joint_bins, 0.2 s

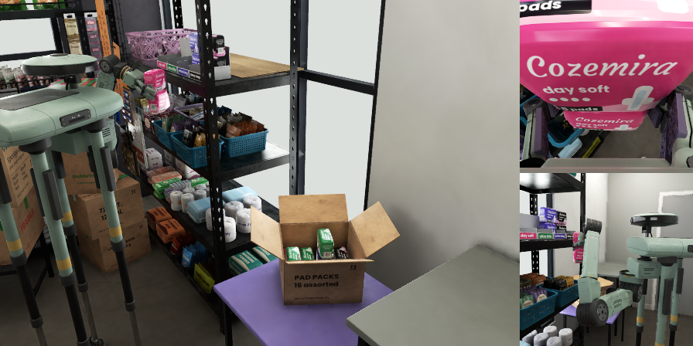R joints -52 87 17 121 52 87 -11, 490 -104 1235, 16 -87 -46, -98 -19 1, 87. Torso joints 595. Base. Camera -920 -1337 1641, 81 43 -40, 46 -89 -2

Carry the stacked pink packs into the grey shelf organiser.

115 140 123 109 135 137 127 181 128 128 128 128
